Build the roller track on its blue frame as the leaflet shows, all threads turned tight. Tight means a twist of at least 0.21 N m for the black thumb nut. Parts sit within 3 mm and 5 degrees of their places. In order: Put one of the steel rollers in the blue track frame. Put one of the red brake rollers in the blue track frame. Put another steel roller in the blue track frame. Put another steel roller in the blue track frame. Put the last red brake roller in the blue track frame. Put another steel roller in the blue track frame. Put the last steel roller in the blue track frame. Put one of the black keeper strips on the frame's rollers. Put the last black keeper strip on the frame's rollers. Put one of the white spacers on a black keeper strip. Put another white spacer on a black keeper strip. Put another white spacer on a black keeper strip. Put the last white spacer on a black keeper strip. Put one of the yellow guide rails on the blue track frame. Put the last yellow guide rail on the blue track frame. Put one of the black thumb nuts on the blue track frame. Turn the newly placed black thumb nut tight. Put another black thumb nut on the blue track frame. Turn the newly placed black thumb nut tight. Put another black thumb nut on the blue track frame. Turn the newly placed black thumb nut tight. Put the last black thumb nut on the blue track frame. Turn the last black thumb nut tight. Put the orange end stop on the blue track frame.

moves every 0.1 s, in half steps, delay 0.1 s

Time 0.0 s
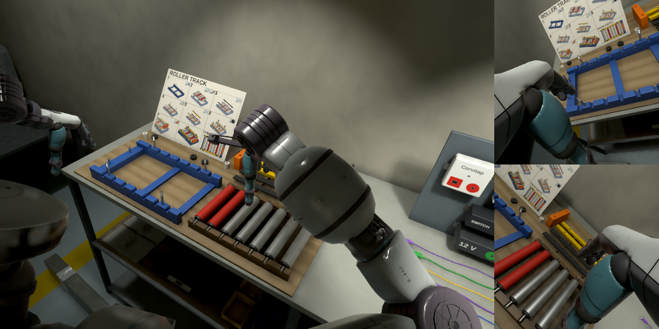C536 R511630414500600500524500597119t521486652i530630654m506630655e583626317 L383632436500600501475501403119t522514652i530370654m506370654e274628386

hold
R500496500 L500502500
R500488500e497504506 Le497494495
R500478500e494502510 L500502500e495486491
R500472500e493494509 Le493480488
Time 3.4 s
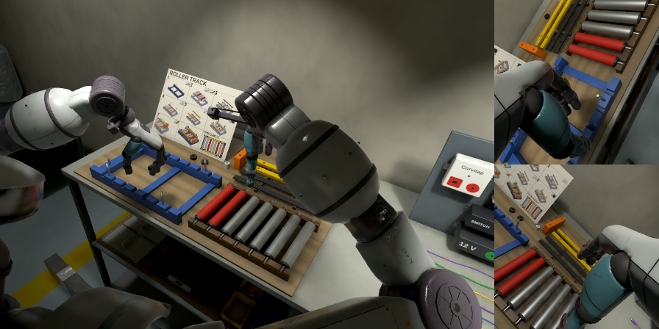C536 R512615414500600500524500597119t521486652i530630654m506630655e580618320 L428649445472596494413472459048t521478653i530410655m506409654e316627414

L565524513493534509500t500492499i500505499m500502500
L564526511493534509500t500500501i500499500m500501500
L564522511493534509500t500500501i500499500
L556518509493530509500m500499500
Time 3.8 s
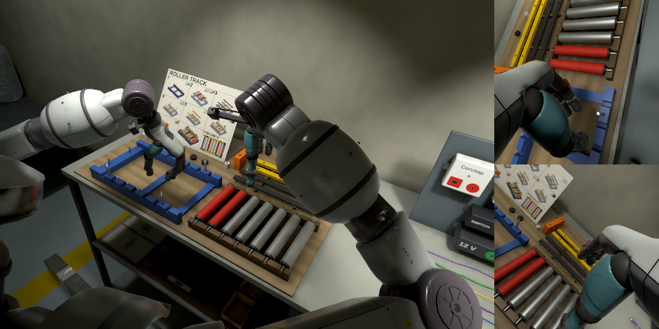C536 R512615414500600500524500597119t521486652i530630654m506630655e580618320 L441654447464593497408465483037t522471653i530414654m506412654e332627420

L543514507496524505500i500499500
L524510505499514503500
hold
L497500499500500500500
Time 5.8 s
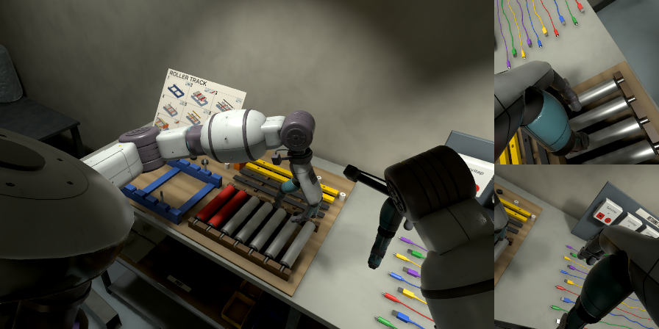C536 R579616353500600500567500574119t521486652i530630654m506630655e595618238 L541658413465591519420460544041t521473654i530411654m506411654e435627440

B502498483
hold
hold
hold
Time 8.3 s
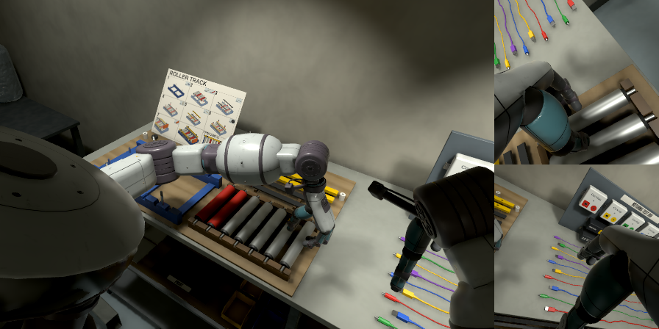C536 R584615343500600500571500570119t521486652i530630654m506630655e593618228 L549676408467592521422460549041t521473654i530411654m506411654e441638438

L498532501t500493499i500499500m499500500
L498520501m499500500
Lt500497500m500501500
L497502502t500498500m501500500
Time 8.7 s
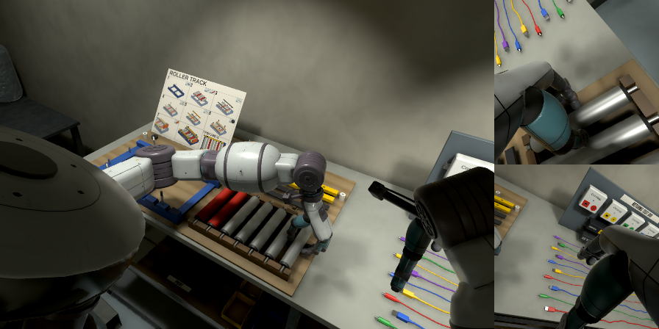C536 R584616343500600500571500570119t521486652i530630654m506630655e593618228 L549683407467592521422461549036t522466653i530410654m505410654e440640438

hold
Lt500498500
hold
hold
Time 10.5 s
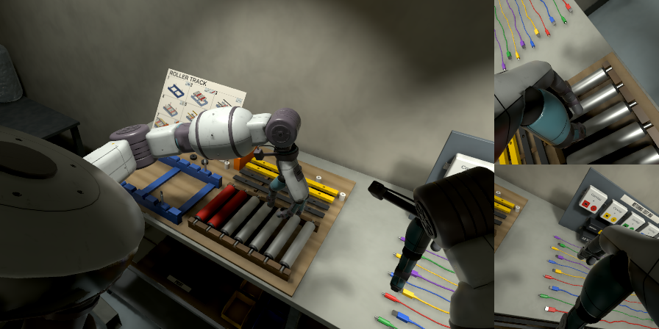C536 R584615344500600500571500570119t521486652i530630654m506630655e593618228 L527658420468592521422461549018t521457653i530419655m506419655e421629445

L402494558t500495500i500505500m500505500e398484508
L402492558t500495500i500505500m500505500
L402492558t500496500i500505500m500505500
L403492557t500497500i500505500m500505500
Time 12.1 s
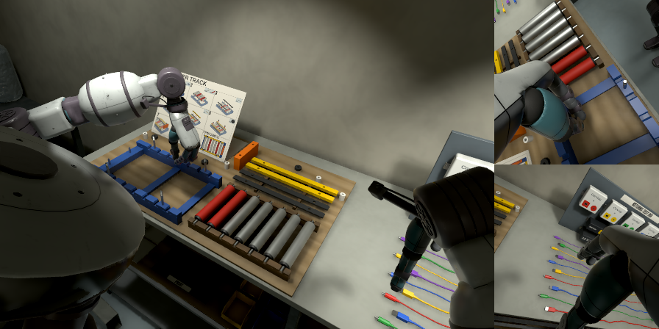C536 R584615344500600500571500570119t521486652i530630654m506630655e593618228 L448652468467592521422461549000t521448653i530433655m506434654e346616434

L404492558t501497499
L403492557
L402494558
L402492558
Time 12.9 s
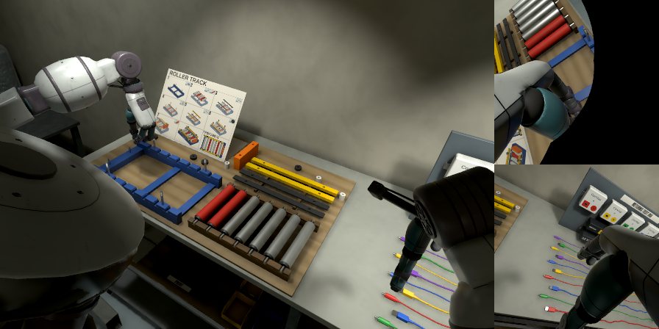C536 R584615344500600500571500570119t521486652i530630654m506630655e593618228 L408649492467592521422461549000t521448653i530433655m506434654e328608423

L441574534t501497499i499503499
L465592523
L487594510
L497576502i500502499
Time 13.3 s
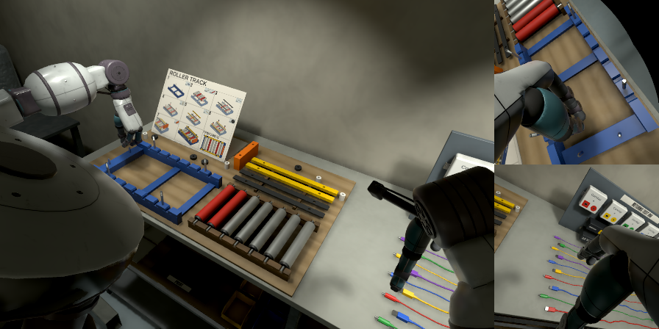C536 R584615344500600500571500570119t521486652i530630654m506630655e593618228 L395662500467592521422461549000t521448653i530433655m506434654e325606420

L502544499502500499500
hold
hold
hold
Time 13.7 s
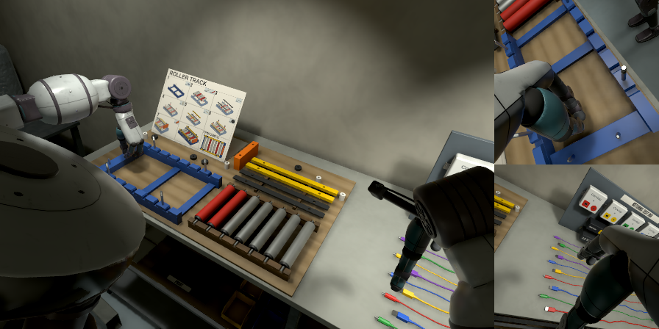C536 R584615344500600500571500570119t521486652i530630654m506630655e593618228 L394673501467592521422461548000t521448653i530433655m506434654e324607420

L500500500
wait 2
L499498498
hold
Lt500498499
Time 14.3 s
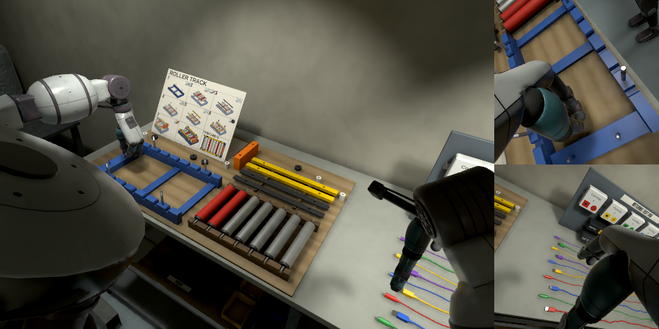C536 R584615344500600500571500570119t521486652i530630654m506630655e593618228 L394673500467592521422461548000t521448653i530433655m506434654e324606420

hold
hold
L521486488t501500500i500499500m500498501
L543474475t501510501i500491501m499490501
L571476459t501521501i500484501m500486500
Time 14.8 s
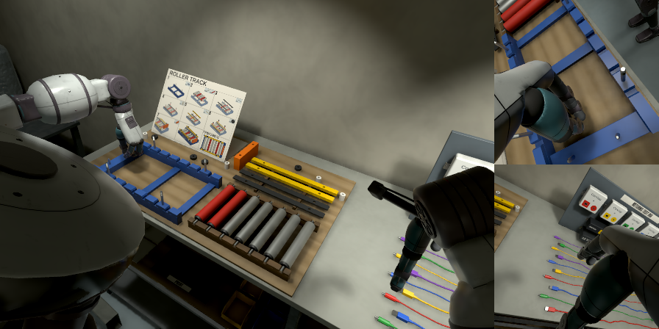C536 R584615344500600500571500570119t521486652i530630654m506630655e593618228 L395672500467592521422461548000t521448652i530433655m506433654e324606420

L588488448t500523500i500479500m500481500
L597498443i500486499m500486500
L597498443t500507500e528516523
L596500442e531516526
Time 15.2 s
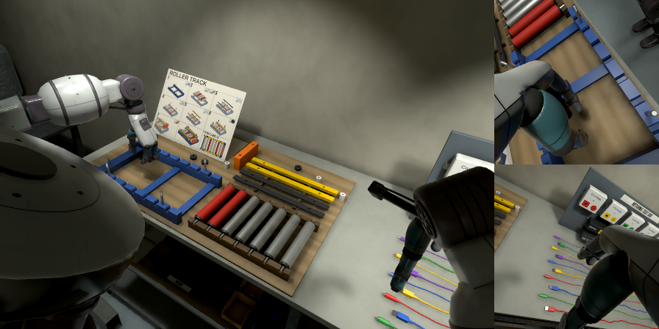C536 R584615343500600500571500570119t521486652i530630654m506630655e593618228 L412668490467592522422460548037t521471653i530413655m506414654e327609422

L597498441e537516527
L597500441
L597496443
L597498443
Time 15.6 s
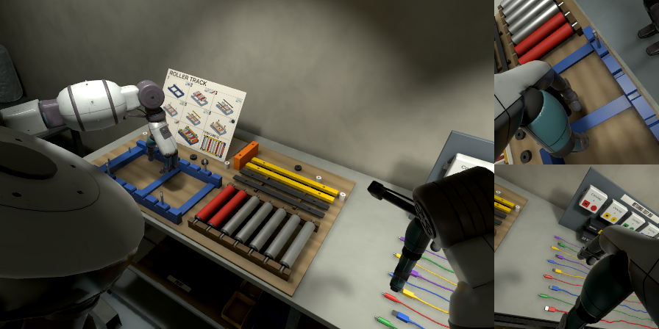C536 R584615344500600500571500570119t521486652i530630654m506630655e593618228 L432668478467592522422460548041t521473653i530411654m506411654e335613428

L597498443
L597498443
L596498442e568524532
L597498441500500500500e572522532
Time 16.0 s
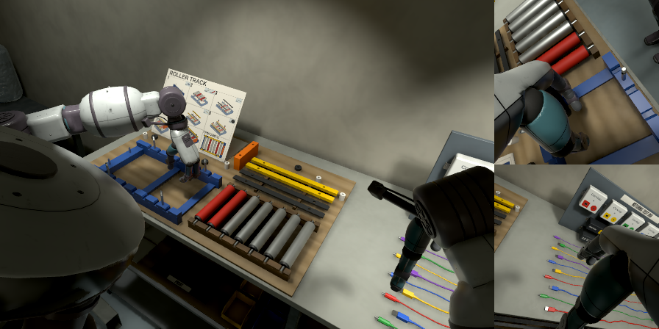C536 R584615344500600500571500570119t521486652i530630654m506630655e593618228 L451667466467592522422460548041t521473653i530411654m506411654e346619434

L598498442e576520532
L597500443
L597498443
L596498442
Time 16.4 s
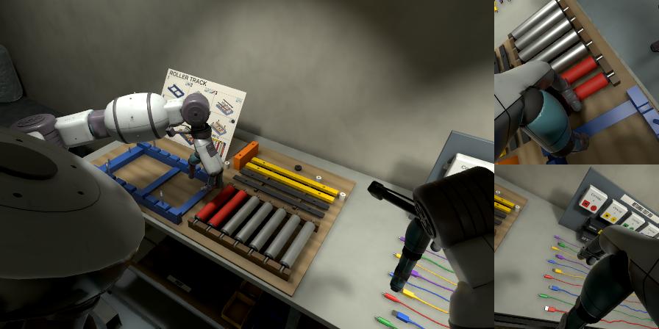C536 R584616344500600500571500570119t521486652i530630654m506630655e594618228 L471667454466592522422460548041t521473653i530411654m506411654e362623441

L596498442
L597498443
L597498443e599514514
L598498442e601510510
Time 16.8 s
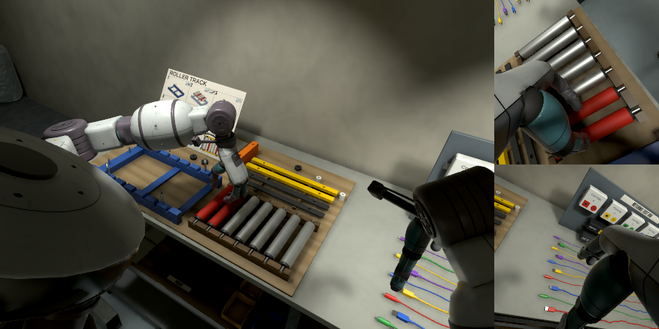C536 R584615344500600500571500570119t521486652i530630654m506630655e594618228 L491666442467592521422460548041t521473653i530411654m506411654e381628445

L596496442e601508506
L596500442e603508502
L597498443500500500500
L597498441
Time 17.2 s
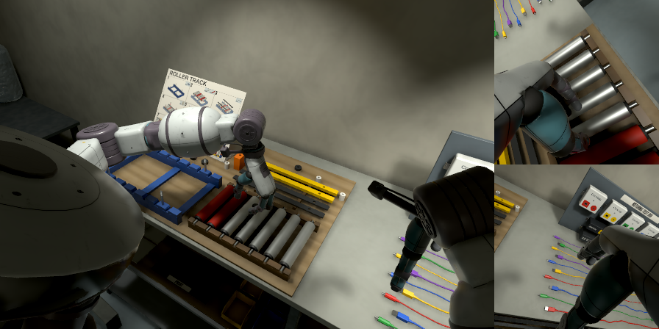C536 R584615344500600500571500570119t521486652i530630654m506630655e593618228 L511666430466592521422460548041t521473653i530411654m506411654e402630447

L596498442
L596498442
L597496443e600498481
L597502443e598496477
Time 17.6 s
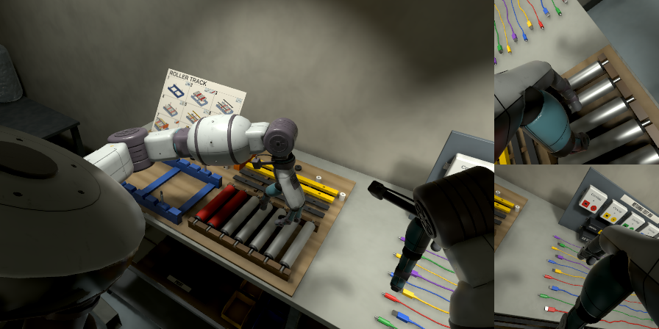C536 R584615344500600500571500570119t521486652i530630654m506630655e593618228 L531665418466592521422460548041t521473653i530411654m506411654e424632444

L591510446e592500474
L565530460
L536546479
L510538494
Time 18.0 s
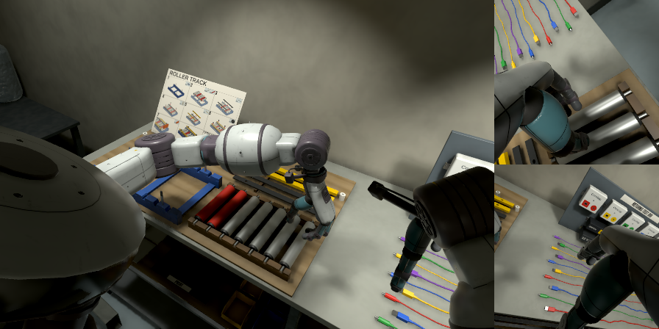C536 R584616343500600500571500570119t521486652i530630654m506630655e593618228 L549668407466591521422460548041t521473653i530411654m506411654e443632439

L502516499
L498500501
hold
L500504500
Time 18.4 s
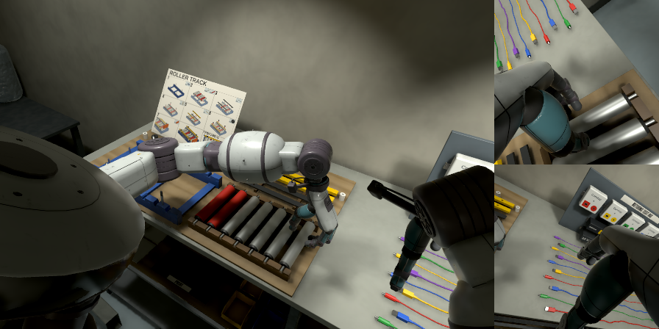C536 R584615344500600500571500570119t521486652i530630654m506630655e593618228 L550673406466592521422460548041t521473653i530411654m506411654e443635438

L500522500500502500500
L498542501
L498550501
L500544500t500497500i500501500m500501500
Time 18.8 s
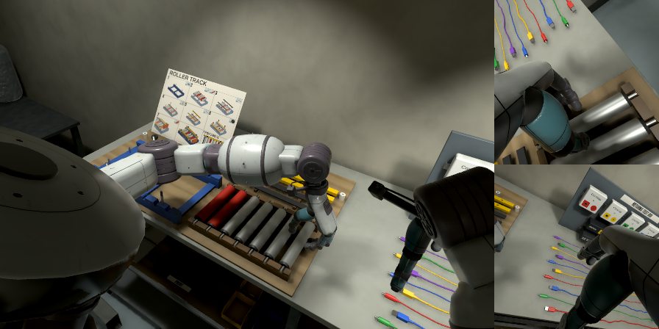C536 R584615344500600500571500570119t521486652i530630654m506630655e593618228 L550677406466592522422460549041t521473653i530411654m506411654e443637438

L500530500t500494500i500504500m500505500
L500518500t500494500
Lt500495500i500504500m500505500
Lt500501500i500504500m500505500
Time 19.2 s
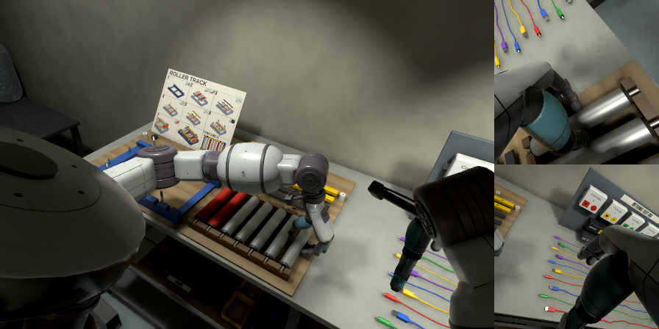C536 R584615344500600500571500570119t521486652i530630654m506630655e593618228 L550683407466592522422460549033t521468653i530414654m506415654e442640437

Lt500501500i500504500m500499500
Lt500499500i500499500m500501500
Lt501488498i500504499m500503499
Lt502479495i500510497m500507498
Lt502474492i499515496m500508497
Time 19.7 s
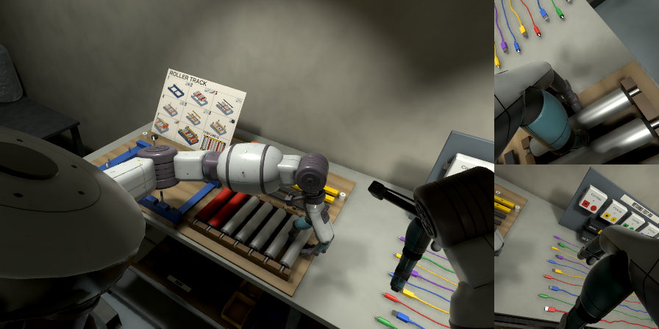C536 R584615344500600500571500570119t521486652i530630654m506630655e593618228 L550684407467592522422460549030t521468654i530417654m506417655e442640437

Lm501509497
L500494500i499515496m501510497
L500482500
L500454500e501474506
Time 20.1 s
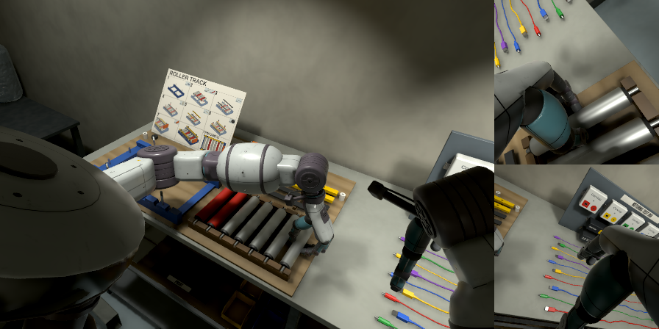C536 R584615344500600500571500570119t521486652i530630654m506630655e593618228 L550683407467592522422460549028t521465653i529417654m506417655e442640437

L496428500e503460510
L483406510e492454514
L465404520e478456518
L441420537e449464523
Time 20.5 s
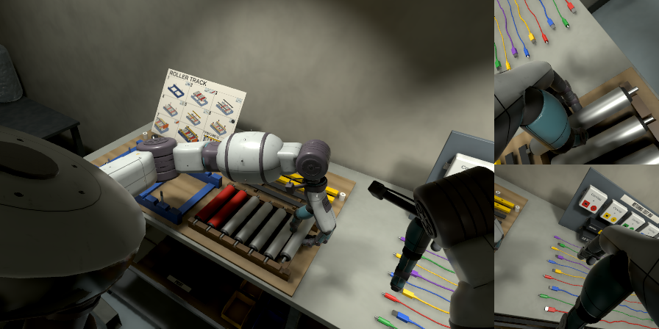C536 R584616344500600500571500570119t521486652i530630654m506630655e593618228 L549671407467592522422460549027t521465653i529417654m506417655e442634439

L419446547500500500500e427476526
L406470557e407488527
L404484558e402494523
L403490559e399494517
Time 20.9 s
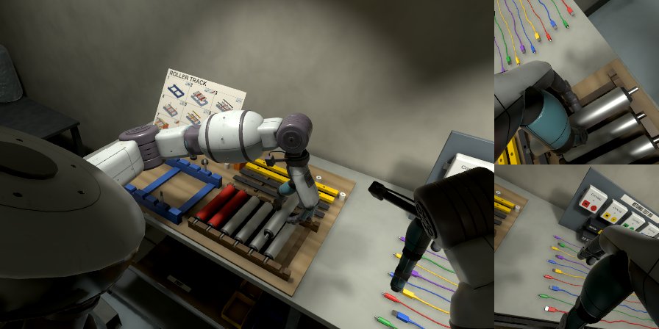C536 R584616344500600500571500570119t521486652i530630654m506630655e593618228 L534658416468592522422461549027t521465653i529417654m506417655e428628444

L402492558e396496512
L402492558e398492508
L403492559e398490504
L403492559e401488500
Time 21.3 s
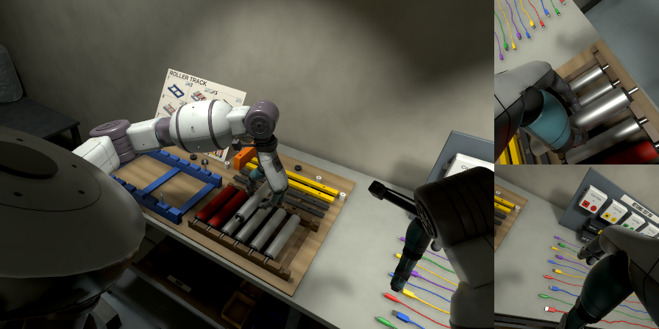C536 R584615344500600500571500570119t521486652i530630654m506630655e593618228 L514657428468592522422461549027t521465653i529417654m506417655e407627447

L404490558e400486496
L404492558e403486492
L404490558e402484488
L402492558e405482484
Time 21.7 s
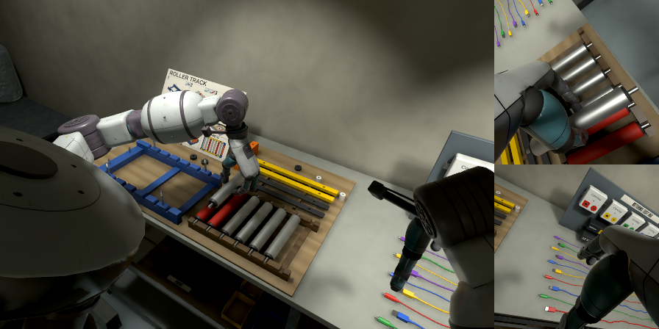C536 R584615344500600500571500570119t521486652i530630654m506630655e593618228 L494655440467592522422461549027t521465653i529417654m506417655e386624446

L402490558
L403492559
L404490558
L404490558
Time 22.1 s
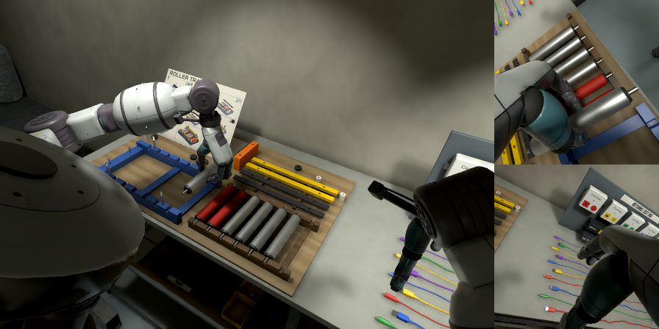C536 R584615344500600500571500570119t521486652i530630654m506630655e593618228 L474654453467592522422461549027t521465653i529417654m506417655e367621442

L403492557
L404490558
L404490558
L404492558e438472469
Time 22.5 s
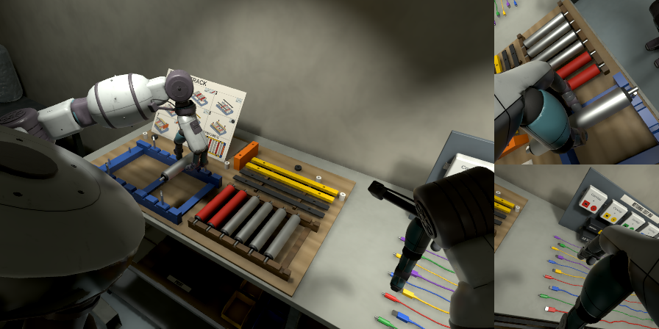C536 R584615344500600500571500570119t521486652i530630654m506630655e593618228 L454652465467592522422461549027t521465653i529417654m506417655e351617437

L403492559
L402490558
L403492557
L403490557
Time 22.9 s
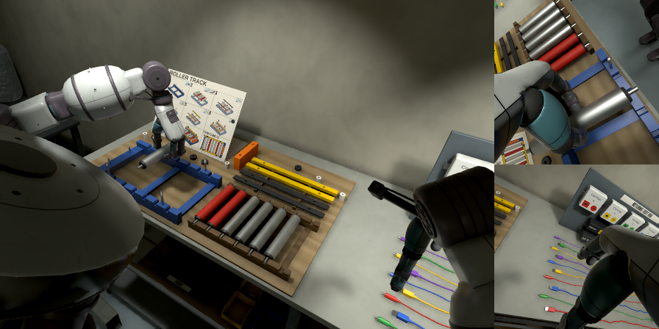C536 R584615344500600500571500570119t521486652i530630654m506630655e593618228 L434651477467592522422460549027t521465653i529417654m506417655e338612430

L404490558
L403492559
L406498557
L409516554
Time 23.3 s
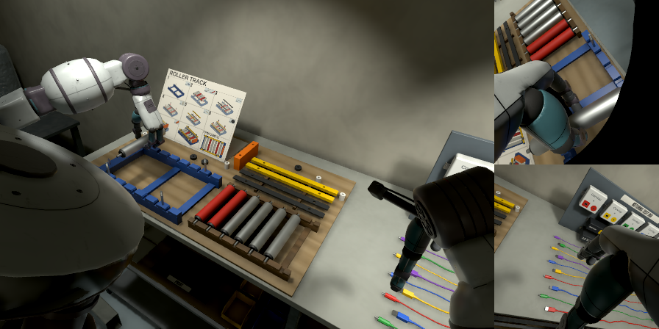C536 R584615344500600500571500570119t521486652i530630654m506630655e593618228 L414649489467592522422461549027t521465653i529417654m506417655e330608424

L417540548
L442572536
L466592522
L487592510
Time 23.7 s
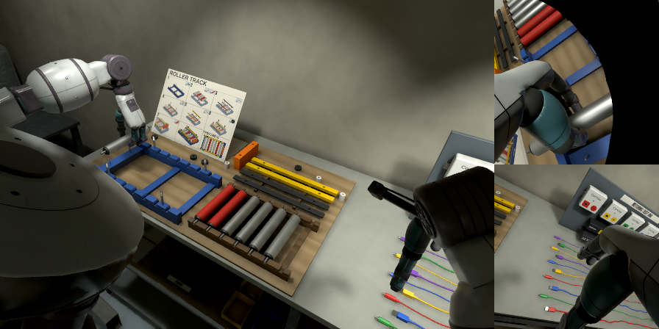C536 R584615344500600500571500570119t521486652i530630654m506630655e593618228 L398657499467592521422461549027t521465653i529417654m506417655e326606421

L497576502
L502542499
L501514497
Lt501478493i500516495m500511495
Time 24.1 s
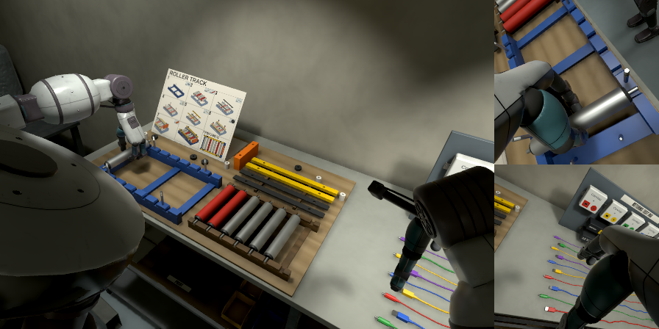C536 R584616344500600500571500570119t521486652i530630654m506630655e593618228 L396673500466592522423460549027t521465653i529417654m506417655e325607420

hold
hold
hold
L500514500498500501500
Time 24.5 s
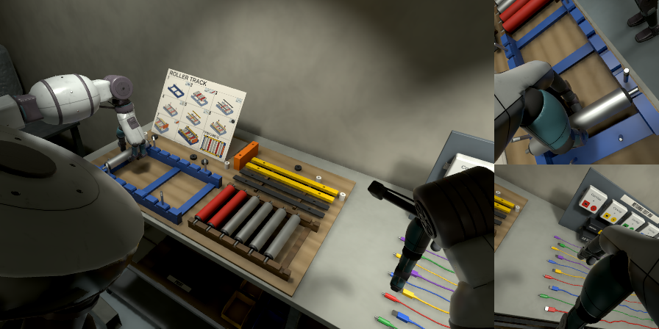C536 R584615344500600500571500570119t521486652i530630654m506630655e593618228 L396673500466592522423460549027t521466653i530418654m505418654e325607420

L500528500497502502500
L501534502
L501528502t501482495i500511497m500507498
L500518500t500494499i500504499m500502499
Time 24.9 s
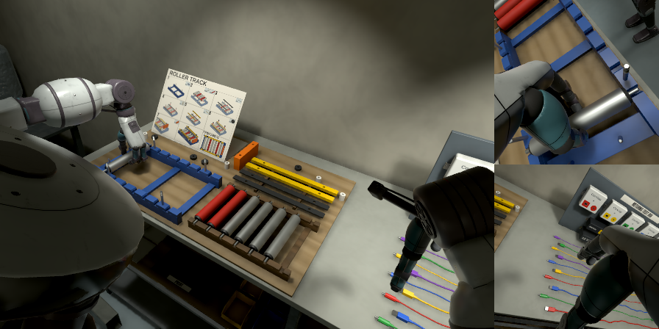C536 R584615344500600500571500570119t521486652i530630654m506630655e593618228 L396678500466592521423460550027t521466653i530418654m505418654e326608421

L501510497t500501500i500499500m500499500
hold
L503500498t500501500i500499500
L502498499m500499500
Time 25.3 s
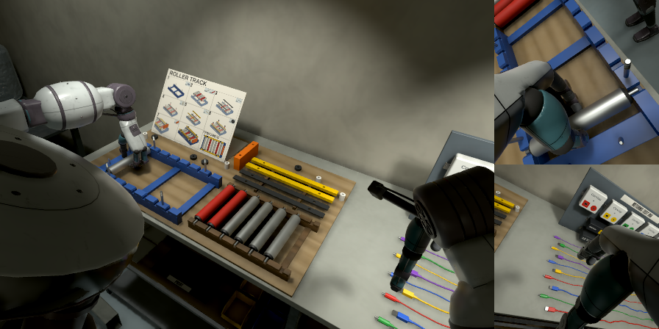C536 R584615344500600500571500570119t521486652i530630654m506630655e593618228 L396680500466592521423460550031t521468653i530416654m505416654e326608421

L502490499t500502500i500497500m500497500
L502462499t500505500i500496500m500495500
L509434495499500498500i500496500
L535432480495500491500t500503500i500498500
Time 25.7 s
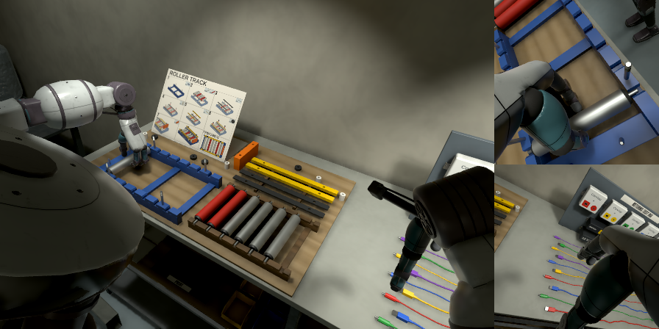C536 R584616344500600500571500570119t521486652i530630654m506630655e593618228 L396677500466592521423460550036t521470653i530414654m505413654e326608421

L566452462490498483500
L586478449486500480500
L594494447485500479500
L598502445484500477500
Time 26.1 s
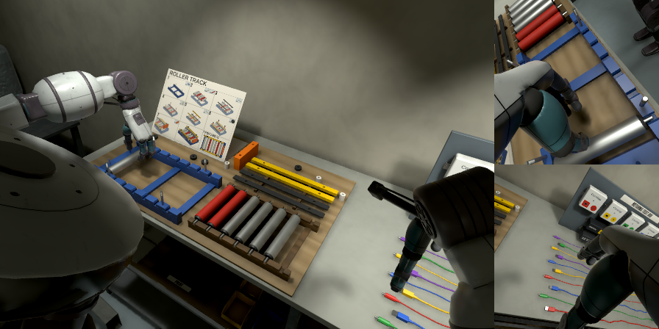C536 R584615343500600500571500570119t521486652i530630654m506630655e593618228 L408667493475595516420470552041t521473653i530412654m505411654e327608422

L598504445485498474500
L597502443485500474500
L597502443485500474500e514508513
L598504442485500474500e514508513
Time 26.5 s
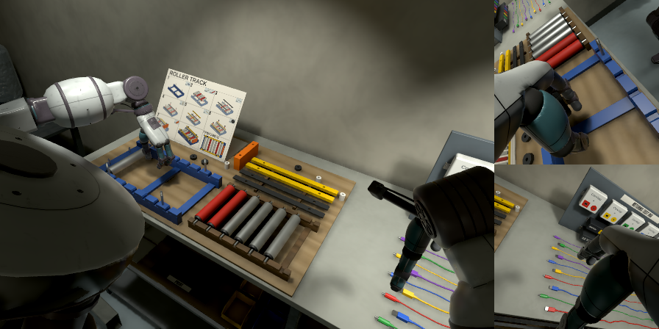C536 R584615344500600500571500570119t521486652i530630654m506630655e593618228 L428667481490599506416489554041t521473653i530412654m505411654e329611424

L599504444485498474500
L599506444485500474500
L598504445485500474500
L598506442485500474500
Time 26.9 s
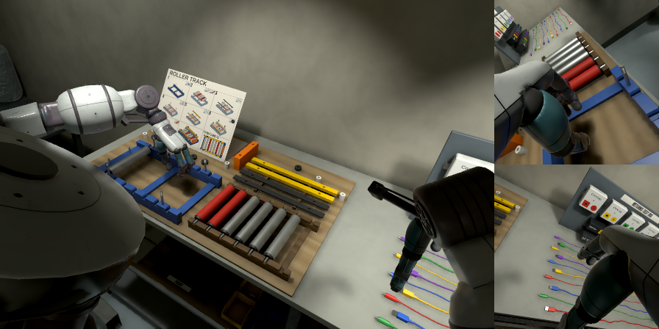C536 R584615344500600500571500570119t521486652i530630654m506630655e593618228 L449668469507600496416508554041t521473653i530412654m505411654e333613427

L597506443485498474500
L598506442485500474500
L594508447485500474500
L576520456488500479500e530522515
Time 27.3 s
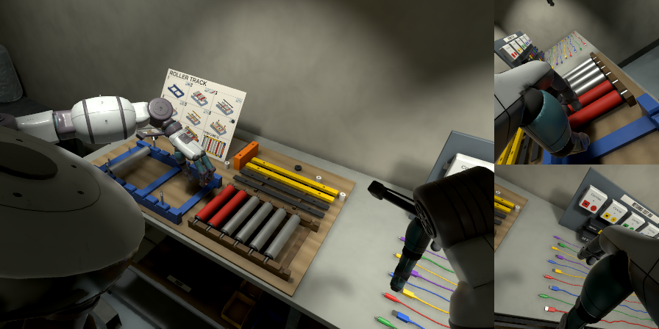C536 R584615344500600500571500570119t521486652i530630654m506630655e593618228 L469668457524596485419528552041t521473653i530412654m505411654e339618430

L554530469492498486500e522518510
L528522484495498491500
hold
hold
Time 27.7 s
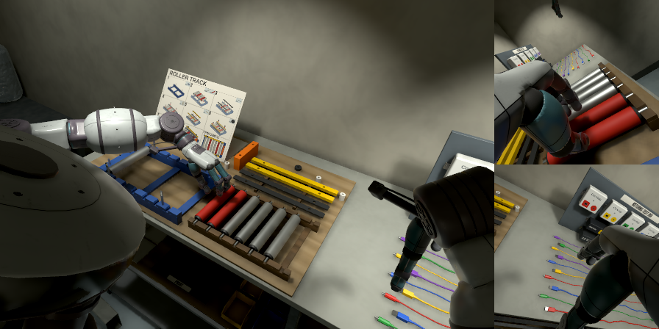C536 R584616344500600500571500570119t521486652i530630654m506630655e593618228 L482672450533592479422539549041t521473653i530412654m505411654e344623432

L500500500
L500504500
L501524502
L499544503
